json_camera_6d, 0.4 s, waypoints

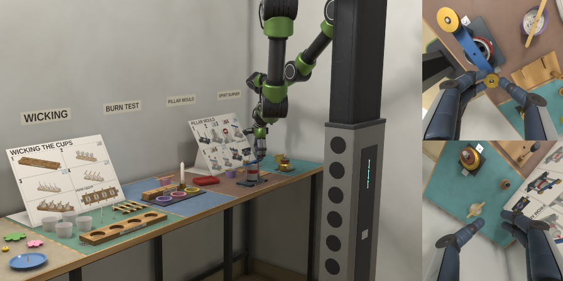R 304 -100 2647, 0 98 18, -100 2 -8, 27, tips 0 -23 146, 12 22 146, -12 22 147. L 227 70 2321, 0 98 18, -21 -18 96, 18, tips 0 18 145, 12 -17 146, -12 -16 146. Base. Camera 1426, 0 -98 -19
{"right": {"position": [0.304, -0.100, 2.647], "rotation": [0.085, 0.184, -0.979, -0.996, 0.016, -0.083], "gripper": 0.027, "thumb": [0.000, -0.023, 0.146], "index": [0.012, 0.022, 0.146], "middle": [-0.012, 0.022, 0.147]}, "left": {"position": [0.227, 0.070, 2.321], "rotation": [-0.978, 0.037, -0.207, -0.210, -0.180, 0.961], "gripper": 0.018, "thumb": [0.000, 0.018, 0.145], "index": [0.012, -0.017, 0.146], "middle": [-0.012, -0.016, 0.146]}, "base": [0.000, 0.000, 0.000]}

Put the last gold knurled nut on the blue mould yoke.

{"right": {"position": [0.305, -0.100, 2.647], "rotation": [0.085, 0.184, -0.979, -0.996, 0.016, -0.083], "gripper": 0.027, "thumb": [0.000, -0.023, 0.146], "index": [0.012, 0.022, 0.146], "middle": [-0.012, 0.021, 0.147]}, "left": {"position": [0.226, 0.063, 2.319], "rotation": [-0.909, 0.075, -0.410, -0.416, -0.167, 0.894], "gripper": 0.022, "thumb": [0.000, 0.021, 0.146], "index": [0.012, -0.021, 0.147], "middle": [-0.012, -0.020, 0.146]}, "base": [0.000, 0.000, 0.000]}
